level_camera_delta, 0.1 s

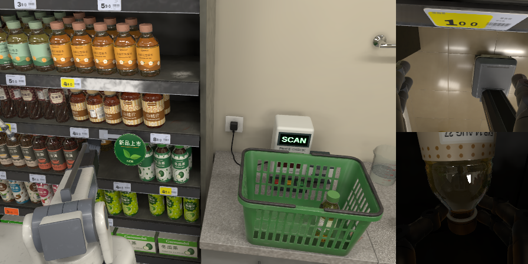R -473 741 1351, -8 -10 99, -100 0 -8, 35, tips 0 -26 145, 12 27 146, -12 26 146. L -816 676 1092, 0 100 0, 99 0 -15, 126, tips 0 75 145, 12 -74 147, -12 -74 147. Camera 915, 0 52 86, 100 1 0

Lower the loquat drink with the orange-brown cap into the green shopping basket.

R500500500501500499498t500501500i500499500m500501500 L500500500500500500500
